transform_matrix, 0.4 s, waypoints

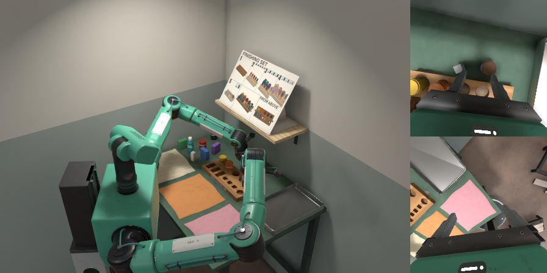R 534 68 266, 0 0 -100, 0 -100 0, 110. L 594 533 95, 33 19 -92, 50 -87 0, 58. Base. Camera 299 -1094 1321, 3 84 -54, 100 -5 -1
right matrix: 1.000 0.000 -0.002 0.534 0.000 -1.000 -0.002 0.068 -0.002 0.002 -1.000 0.266; gripper: 0.110
left matrix: 0.800 0.501 0.330 0.594 0.463 -0.866 0.192 0.533 0.382 -0.001 -0.924 0.095; gripper: 0.058
base: 0.000 0.000 0.000

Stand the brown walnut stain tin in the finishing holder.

right matrix: 1.000 0.000 -0.001 0.534 0.000 -1.000 -0.001 0.068 -0.001 0.001 -1.000 0.267
left matrix: 0.802 0.503 0.323 0.629 0.463 -0.864 0.196 0.516 0.378 -0.008 -0.926 0.063
